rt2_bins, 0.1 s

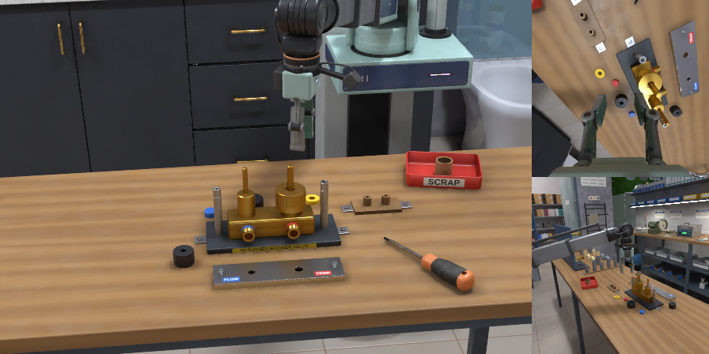R 769 -298 169, 0 0 -100, 92 -38 0, 46. Base. Camera 2130 -461 798, -89 6 -46, 8 100 -2

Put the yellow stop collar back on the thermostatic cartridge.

0 121 131 121 128 128 163 134 128 128 128
